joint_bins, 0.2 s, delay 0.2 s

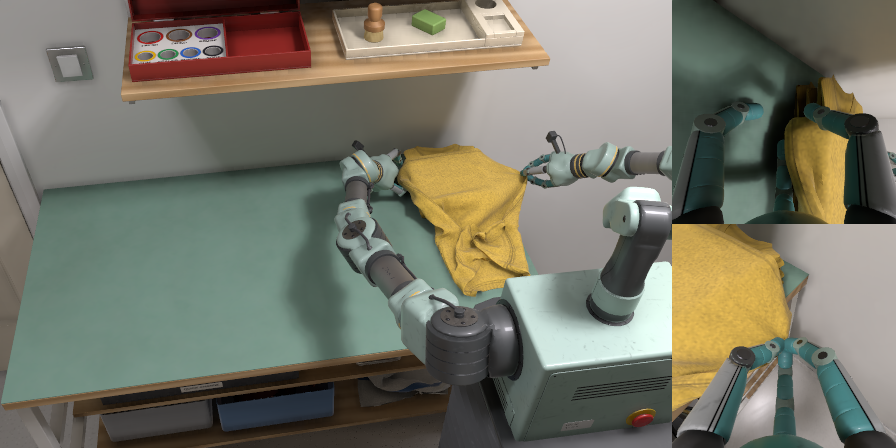R joints 96 34 -131 70 -18 10 -125, 734 -198 834, 63 48 -61, 32 -87 -36, 0, tips 0 -7 148, 5 4 148, -7 6 148. L joints 69 17 -61 34 -98 49 -58, 798 142 811, 59 -52 -62, 47 -40 79, 54, tips 0 35 147, 30 -18 146, -30 -17 147. Torso joints 283. Base. Camera -551 503 1993, 70 -11 -70, -14 -99 1

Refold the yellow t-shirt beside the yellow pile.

128 128 128 128 128 128 128 72 128 128 128 128 128 128 128 128 128 130 126 129 122 130 130 124 96 128 128 128 128 128 128 128 128 128 128 128 128 128
